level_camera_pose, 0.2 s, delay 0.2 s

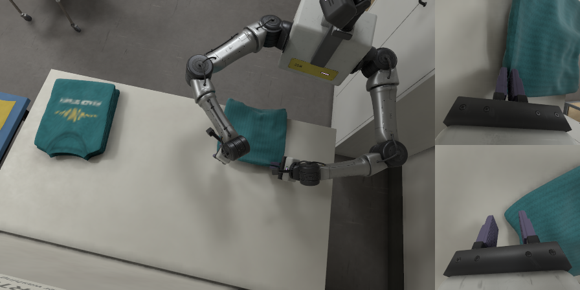R 50 1071 351, -29 93 22, 50 -5 87, 41. L 284 1109 305, -55 75 38, 20 -32 93, 7. Base. Camera 1138, 3 94 34, 100 -3 0
R513768338471593522550495587041 L571777326445575538520468593007 B500500500

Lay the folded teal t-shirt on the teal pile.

R513768336455587520527493596045 L571778326445575538520468593005
